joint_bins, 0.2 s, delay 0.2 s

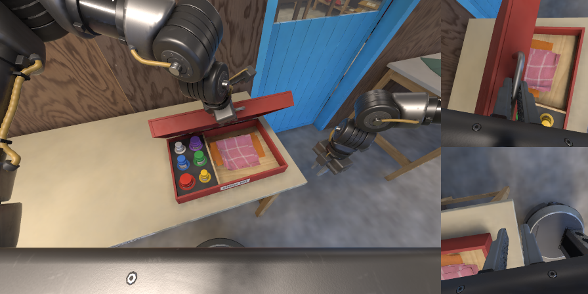R joints 100 54 -122 120 -66 -6 42, 419 -369 128, 0 0 -100, -93 -36 0, 20. L joints 115 6 -99 117 -69 -17 124, 508 -29 339, 51 -28 -81, -85 -27 -44, 10. Torso joints 796. Base. Head 0 54. Camera 122 0 682, 59 0 -81, 0 -100 0

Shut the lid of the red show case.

128 129 128 128 128 128 128 46 118 115 123 137 126 115 150 17 128 128 128 128 128 128
